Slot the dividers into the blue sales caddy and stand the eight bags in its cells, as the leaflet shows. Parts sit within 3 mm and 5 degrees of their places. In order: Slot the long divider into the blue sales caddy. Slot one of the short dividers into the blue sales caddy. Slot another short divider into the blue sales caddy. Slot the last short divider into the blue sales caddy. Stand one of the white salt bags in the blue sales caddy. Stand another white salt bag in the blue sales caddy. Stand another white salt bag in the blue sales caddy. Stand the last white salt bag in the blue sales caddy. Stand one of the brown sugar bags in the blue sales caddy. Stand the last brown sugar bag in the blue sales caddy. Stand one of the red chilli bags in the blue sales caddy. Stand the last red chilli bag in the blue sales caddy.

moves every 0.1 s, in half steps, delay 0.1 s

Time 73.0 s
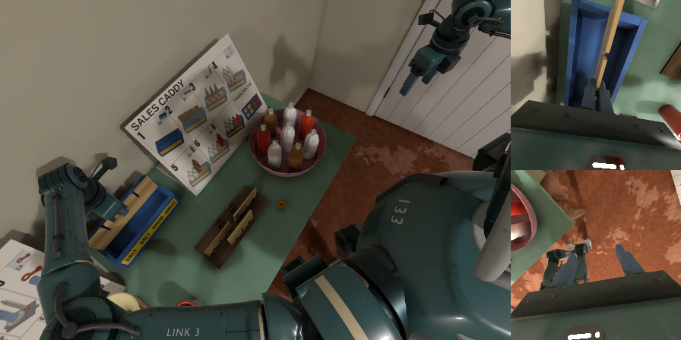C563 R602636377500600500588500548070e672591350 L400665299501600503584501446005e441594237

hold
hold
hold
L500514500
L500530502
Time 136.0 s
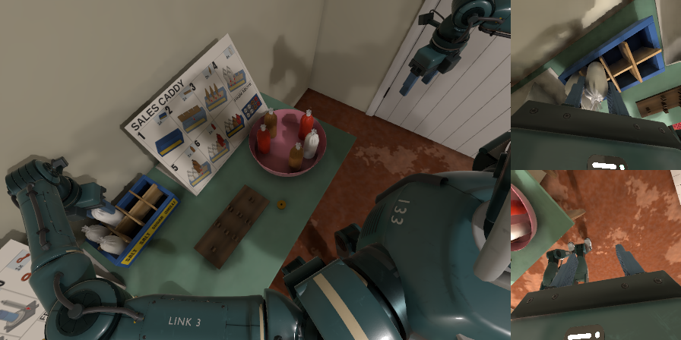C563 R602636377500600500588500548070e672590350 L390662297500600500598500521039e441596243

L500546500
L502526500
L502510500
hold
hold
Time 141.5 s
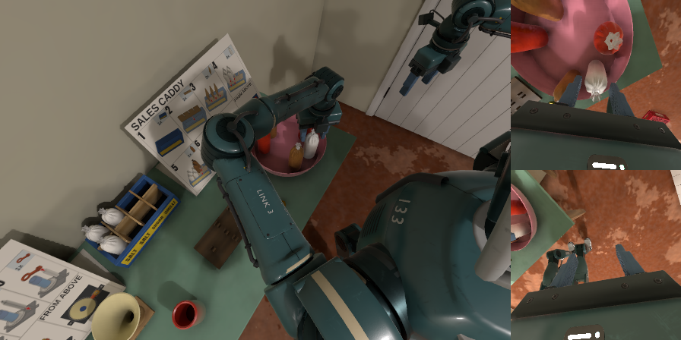C563 R602636377500600500588500548070e672590350 L534669358500600500599500513050e483593308

L500516500e502500500
hold
hold
L500500500500500500483
hold
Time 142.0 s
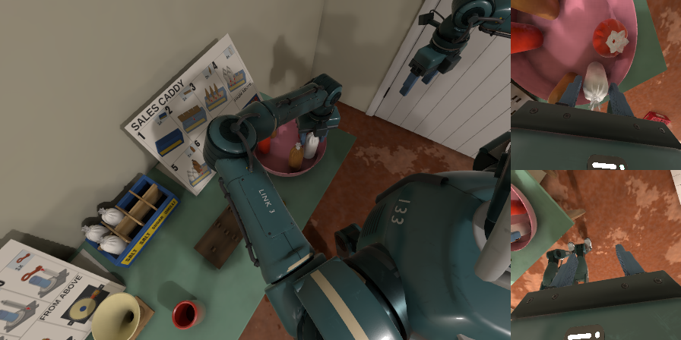C563 R602636377500600500588500548070e672590350 L534671358500600500599500513049e483593308

hold
hold
hold
hold
L500478500
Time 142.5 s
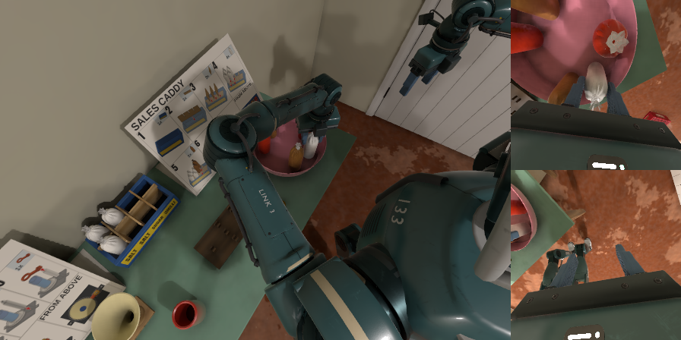C563 R602636377500600500588500548070e672590350 L534671358500600500599500513039e483593308

L500454498500500500490
L500420498
L498398498
L491388496e491440482
L480392490e486442477
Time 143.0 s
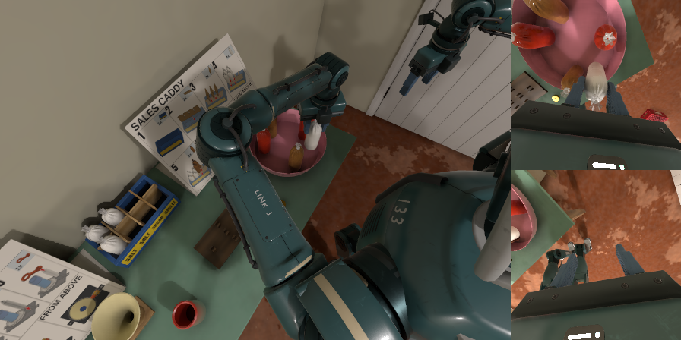C563 R602636377500600500588500548070e672590350 L533650358500600500599500513039e481583305

L463402481e472448466
L446412471
L428428464
L415446457
L407468454498498502500e434488432
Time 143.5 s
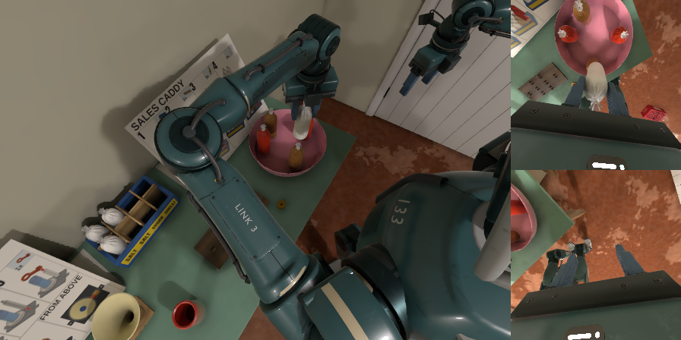C563 R602636377499600500588500548070e672590350 L518629350500600501599500513039e469573293

L404486451e434496428
L402502451500498500500e435506424
L399510452500498500500
L401514453
L404516451500498500500
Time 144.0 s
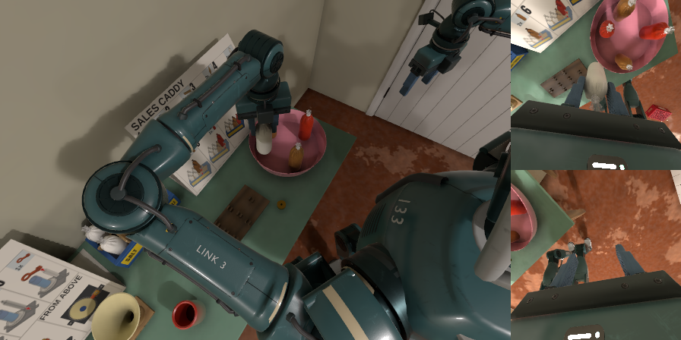C563 R602636377500600500588500548070e672590350 L492629337500600500599500515039e452575273

L404518451500496500500e458524421
L402520451e466522422
L401520453e472522423
L403518453e477524426
L404518451500498502500e483524430
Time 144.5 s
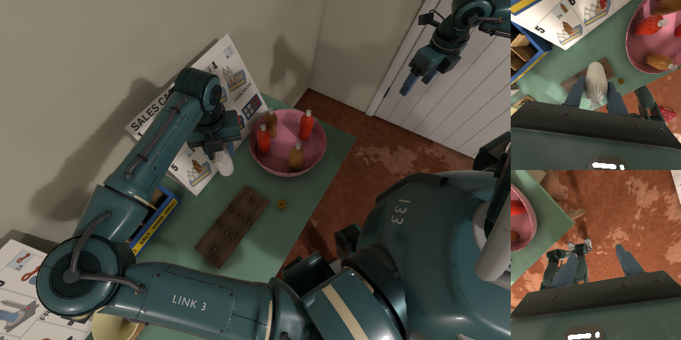C563 R602636377499600500588500548070e672590350 L466634323500600500599500516039e443582252

L402520451e487524430
L401520453500498500500
L403518453500498500500
L403518453500498500500
L403518453500498500500
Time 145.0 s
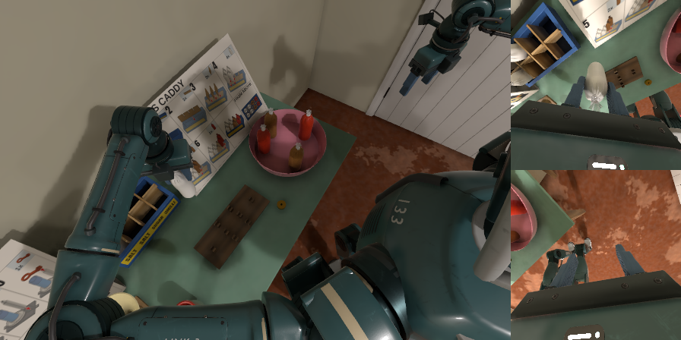C563 R602636377499600500588500548070e672590350 L440640310500600500598500518039e441589235

L403518453500496500500
L401518453e502510468
L403518453e503504474
L403518453
L411518456500498502500
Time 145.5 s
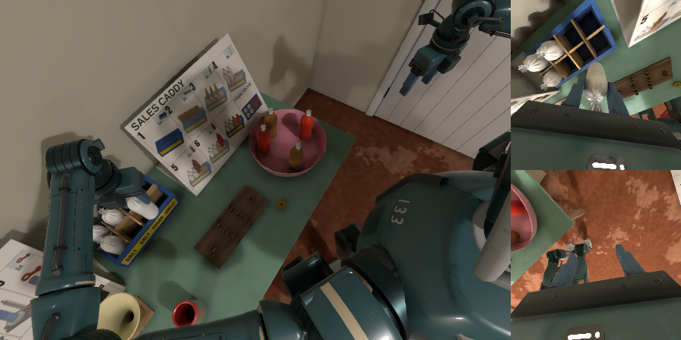C563 R602636377500600500588500548070e672590350 L414645297500600500598500520039e442592227

L422516463
L444510473500498500500
L467504483500498500500
L485500493
hold
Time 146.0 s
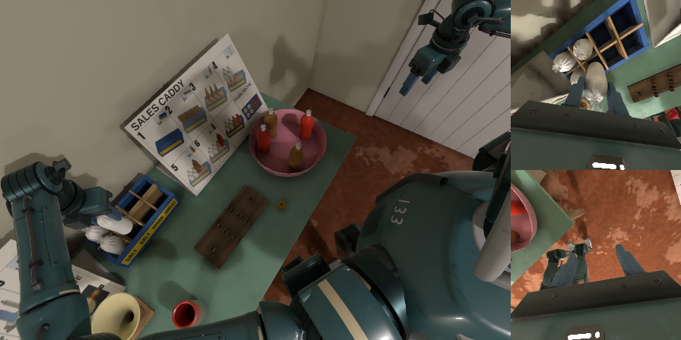C563 R602636377500600500588500548070e672590350 L401648290500600500598500521039e442593227

hold
hold
L502512502
L501528504
L502552502
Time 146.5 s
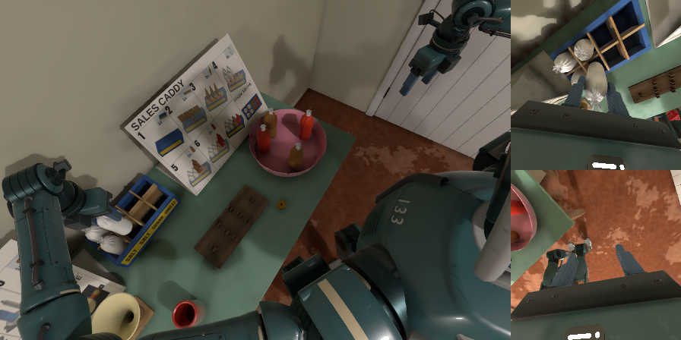C563 R602636377500600500588500548070e672590350 L401651290500600500598500521039e441594227

L500570502
L500574500
L500566500
L502546500
L502526500e499502506
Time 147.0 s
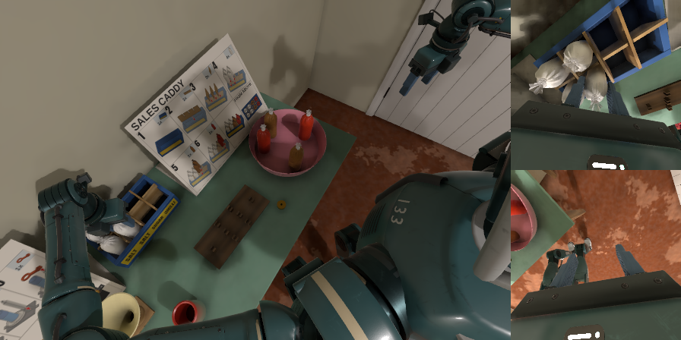C563 R602636377500600500588500548070e672590350 L401668290500600500598500521039e441598229

L500510500e500498502
Le500498502
hold
hold
L500502500502500500510
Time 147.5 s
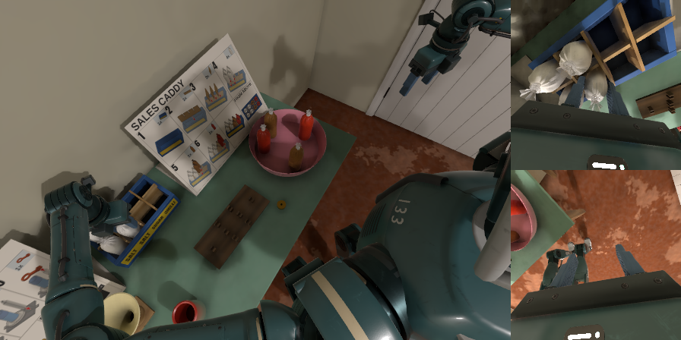C563 R603636377500600500588500548070e672590350 L401669290500600500598500521039e441598229

L500502500502500500509
hold
hold
L500502502500500500500
hold
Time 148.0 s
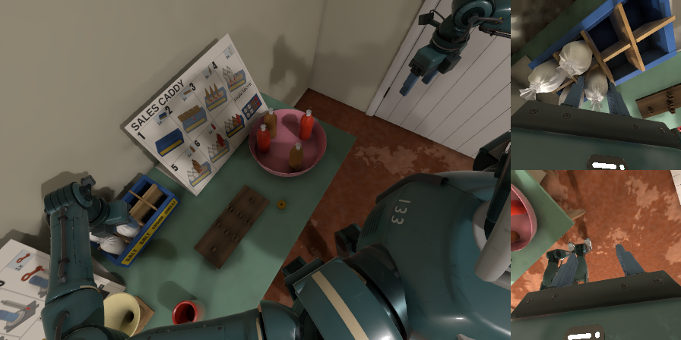C563 R602636377500600500588500548070e672590350 L401669290500600500598500521048e441598229

hold
hold
L500476498500500500507
L500450500
L506420503
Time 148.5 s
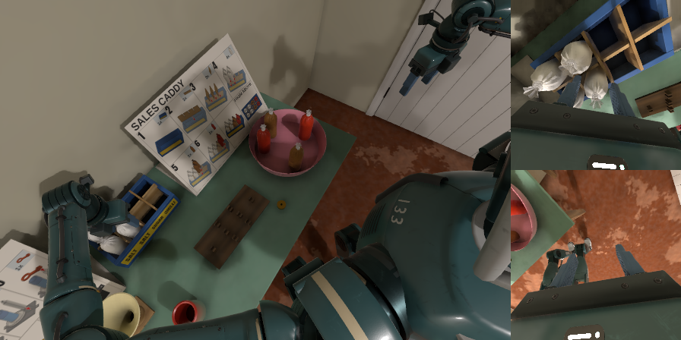C563 R602636377500600500588500548070e672590350 L401664290500600500598500521055e441597228

L516404511
L537416530
L560444550e497476524
L577474566e498478534
L584494573
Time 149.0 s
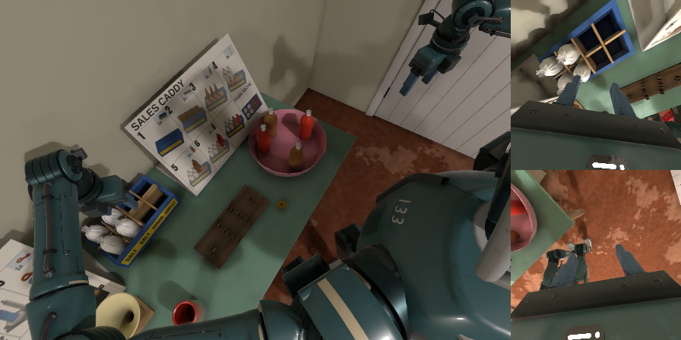C563 R602636377500600500588500548070e672590350 L413647300500600500598500521055e441592231

L588506574
L587506576500500500500
L587508576
L587508576e505488568
L588508574e509484569
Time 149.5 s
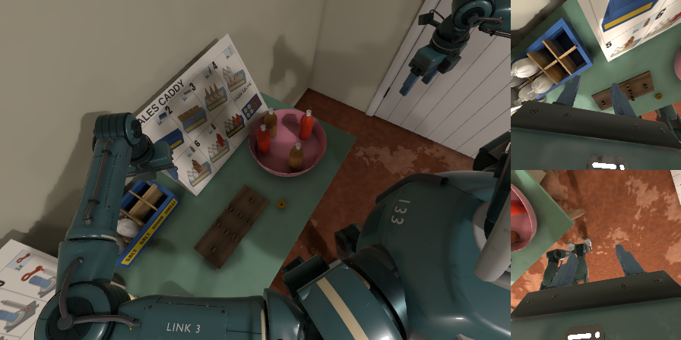C563 R602636377500600500588500548070e672590350 L435648321500600500598500522055e441590246

L588508574
L587508576
L587510576
L585508575500500500500e530494585
L586508573e536496586
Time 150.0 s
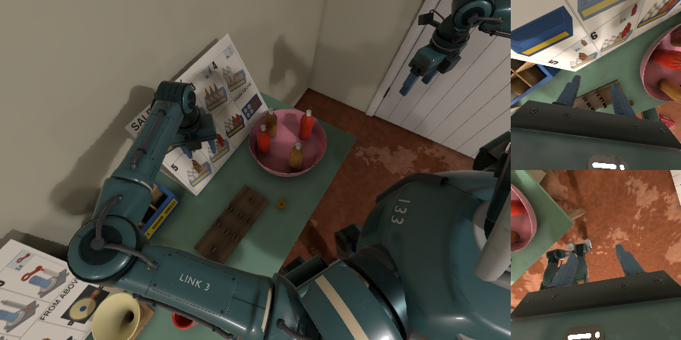C563 R602636377500600500588500548070e672590350 L458651341500600500598500522055e447588268

L588506574e543498586
L588508574e549500585
L585508575e555506584
L587510576e562508581
L588510574e570512581
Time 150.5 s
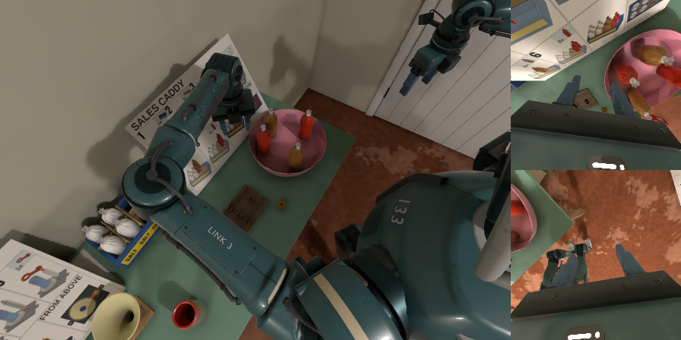C563 R602636377500600500588500548070e672590350 L481653361500600500598500522055e460588290

L586508573e577512576
L581508568e579510566
L570506560
L551504544
L531502528
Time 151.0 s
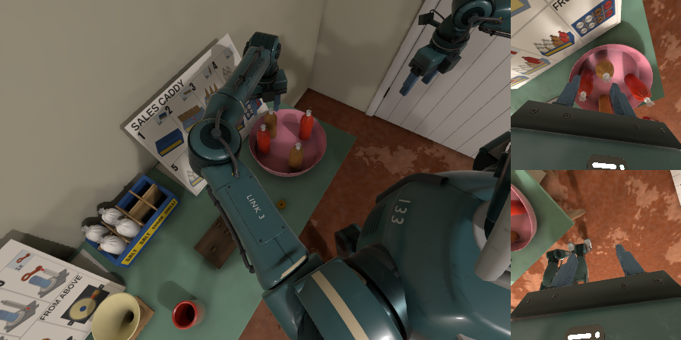C563 R603636377500600500588500548070e672590350 L501655378500600500598500522055e480592306

L514500513
hold
hold
hold
L498520500
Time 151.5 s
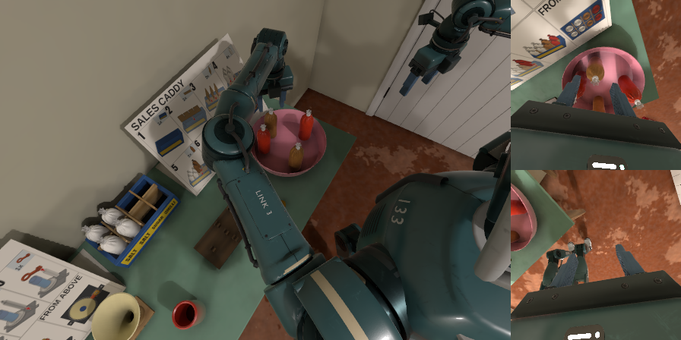C563 R602636377500600500588500548070e672590350 L502655380499600500598500522055e482592308

L498542500
L498562500498500500500
L498568500498500498495
L500558500
L498538500502500500500
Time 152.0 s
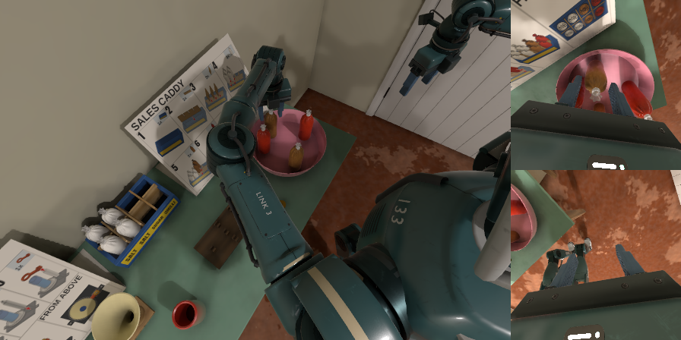C563 R602636377500600500588500548070e672590350 L502670380500600500598500521050e483600308

L500516500
hold
hold
L500500500500500500482
hold
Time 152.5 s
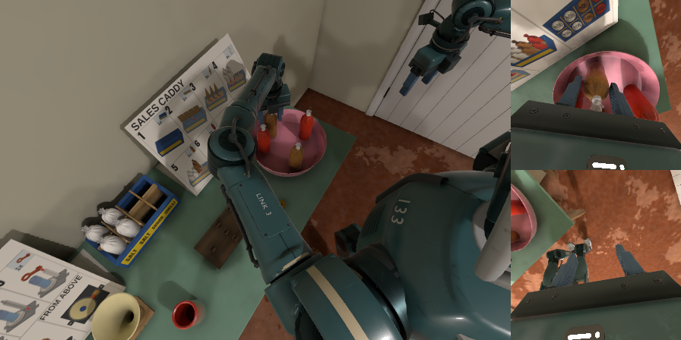C563 R602636377500600500588500548070e672590350 L502671379500600500598500521047e483602308

hold
L500500500
hold
hold
Re500500500 L500478500500500500494e500480500
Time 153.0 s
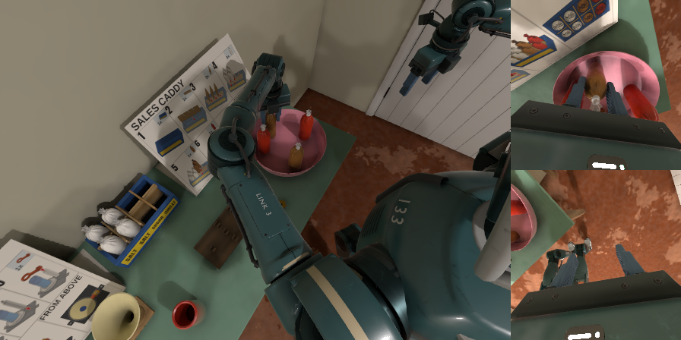C563 R602636377500600500588500548070e672590350 L502671379500600500598500521037e483602308

L500450500
L500418500
L497398495
L482390486
L466394477e470444474
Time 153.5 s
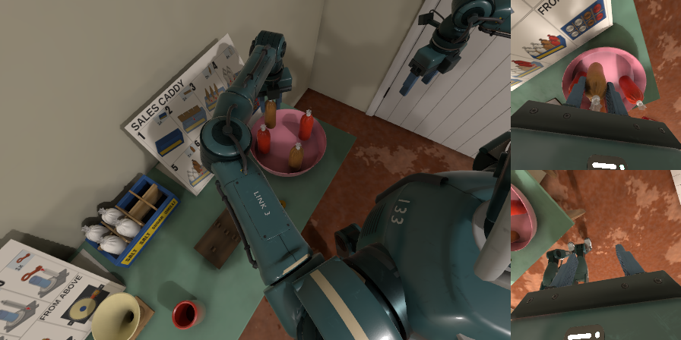C563 R603636377500600500588500548070e672590350 L501650378500600501598500521037e480590306

L451404466e463444469
L442412460e459450461
L433422455e454460454
L426430451e451466448
L417448445e447476445
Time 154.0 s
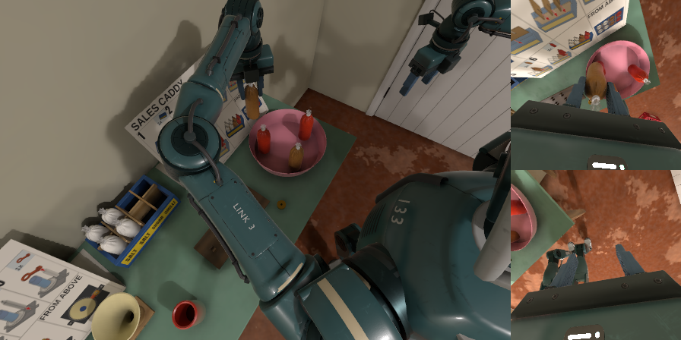C563 R602636377500600500588500548070e672590350 L485628368500600501598500522037e468578295

L409466442e445486438
L406484439e445498436
L404494439e449504435
L404500439e454506434
L406500439e459506435
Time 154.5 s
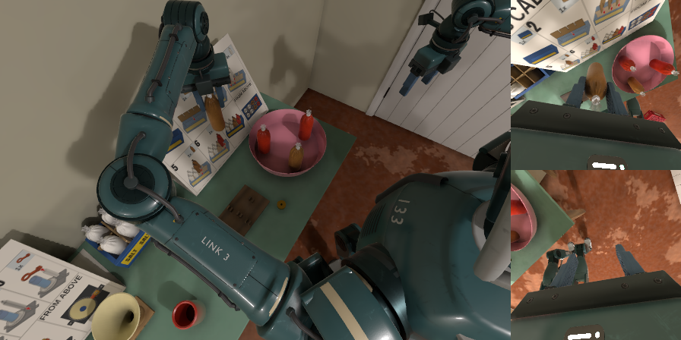C563 R602636377500600500588500548070e672590350 L460623351500600500598500521037e454577277

L406500437e465506438
L404500439
L404498439
L406498439
L406500439
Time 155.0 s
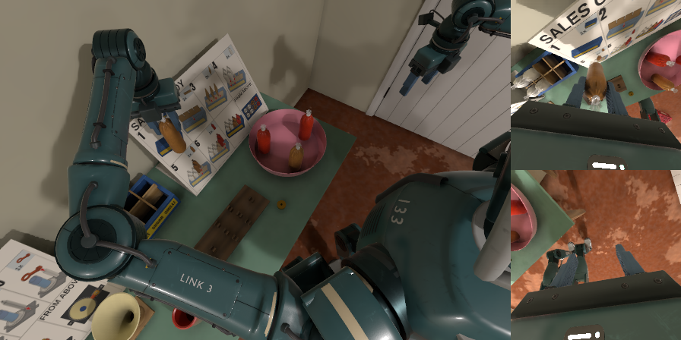C563 R602636377500600500588500548070e672590350 L435623335500600500598500522037e446580262

L406506439e486508455
L407520442e488512459
L413538445e489518463
L420558450
L425570453
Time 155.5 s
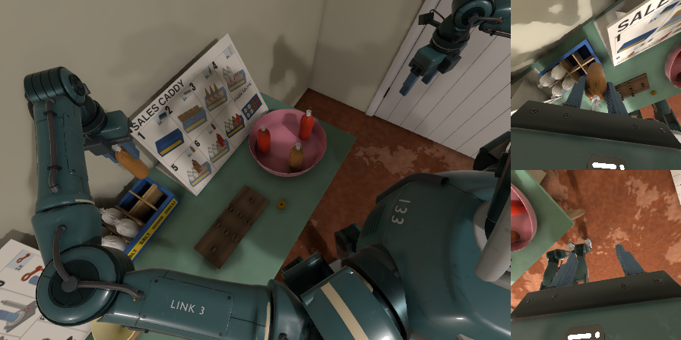C563 R602636377500600500588500548070e672590350 L412631319500600500598500521037e443585252

L431576456502500500500
L436574461
L451556470
L469536480
L486516489
